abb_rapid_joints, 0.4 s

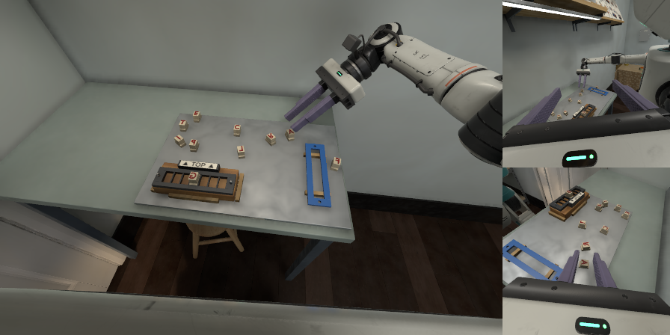R joints 83 18 -85 31 -49 92 -97, 581 -87 70, -25 70 -67, 94 33 0, 35. L joints -13 47 81 133 -42 89 -13, 253 290 347, 55 -81 -18, -82 -57 6, 128. Torso joints 282. Base. Camera 143 4 442, 59 3 -80, 5 -100 0
T_ROB_R: MoveAbsJ [82.7,17.7,-84.9,31.0,-48.6,91.6,-97.3], vmax, fine, tool0;
T_ROB_R: g_MoveTo 34.7;
T_ROB_L: MoveAbsJ [-13.0,46.6,80.9,132.9,-41.6,89.2,-12.7], vmax, fine, tool0;
T_ROB_L: g_MoveTo 128.0;
Set_torso [282.4];
Set_base [0.0,0.0,0.0];

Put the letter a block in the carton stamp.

T_ROB_R: MoveAbsJ [81.7,17.1,-85.0,29.9,-48.9,91.2,-98.5], vmax, fine, tool0;
